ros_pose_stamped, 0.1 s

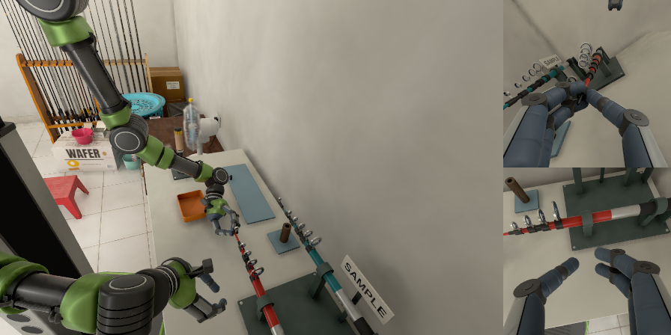R 482 -180 177, 61 16 -78, 28 -96 2, 20, tips 0 -19 145, 12 18 146, -12 17 147. L 506 78 79, 52 -85 8, -60 -43 -68, 0, tips 0 6 144, 12 -10 145, -12 -5 145. Base. Camera 512 -446 747, 5 79 -61, 100 0 9
right_pose: {position: {x: 0.4822, y: -0.1804, z: 0.1773}, orientation: {x: -0.933, y: -0.138, z: -0.330, w: 0.038}}
right_gripper: {position: 0.0196}
right_thumb: {thumb_x: 0.0000, thumb_y: -0.0192, thumb_z: 0.1454}
right_index: {index_x: 0.0115, index_y: 0.0179, index_z: 0.1462}
right_middle: {middle_x: -0.0115, middle_y: 0.0173, middle_z: 0.1467}
left_pose: {position: {x: 0.5063, y: 0.0780, z: 0.0789}, orientation: {x: 0.432, y: -0.525, z: 0.727, w: 0.098}}
left_gripper: {position: 0.0000}
left_thumb: {thumb_x: 0.0000, thumb_y: 0.0063, thumb_z: 0.1443}
left_index: {index_x: 0.0115, index_y: -0.0104, index_z: 0.1451}
left_middle: {middle_x: -0.0115, middle_y: -0.0046, middle_z: 0.1452}
base: {forward: 0.0000, left: 0.0000, turn_left: 0.000}

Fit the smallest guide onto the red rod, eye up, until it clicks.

right_pose: {position: {x: 0.4821, y: -0.1802, z: 0.1773}, orientation: {x: -0.933, y: -0.138, z: -0.331, w: 0.038}}
right_gripper: {position: 0.0198}
right_thumb: {thumb_x: 0.0000, thumb_y: -0.0196, thumb_z: 0.1458}
right_index: {index_x: 0.0115, index_y: 0.0180, index_z: 0.1461}
right_middle: {middle_x: -0.0115, middle_y: 0.0176, middle_z: 0.1469}
left_pose: {position: {x: 0.5081, y: 0.0742, z: 0.0792}, orientation: {x: 0.431, y: -0.526, z: 0.727, w: 0.098}}
left_gripper: {position: 0.0001}
left_thumb: {thumb_x: 0.0000, thumb_y: 0.0003, thumb_z: 0.1418}
left_index: {index_x: 0.0115, index_y: 0.0018, index_z: 0.1401}
left_middle: {middle_x: -0.0115, middle_y: -0.0030, middle_z: 0.1452}
base: {forward: -0.0001, left: 0.0002, turn_left: 0.001}
